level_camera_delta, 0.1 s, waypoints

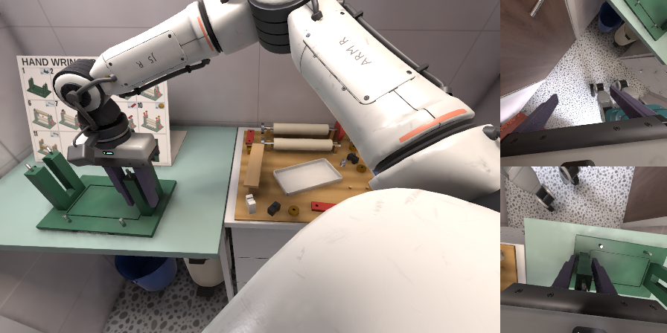R -241 392 324, 0 100 0, -100 0 7, 40. L -389 158 -116, 0 100 0, 67 0 74, 128. Base. Head -48 42. Camera 1334, 0 67 74, 100 0 0

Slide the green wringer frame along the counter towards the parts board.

R500499500501500500469 B500500500 E503500
